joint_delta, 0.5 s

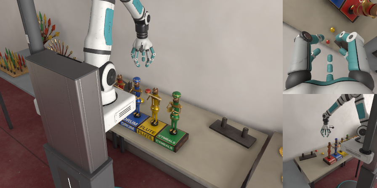R joints -15 14 116 -1 48 -54, 513 117 302, 4 0 -100, 35 94 1, 62, tips 0 -39 147, 37 -12 147, 23 31 147, -23 32 147, -37 -12 146. Torso joints 743. Base. Camera -527 -656 905, 67 51 -53, 60 -80 0

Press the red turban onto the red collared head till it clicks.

R477708331485428553501i500500500m500500500r500500500l500500500
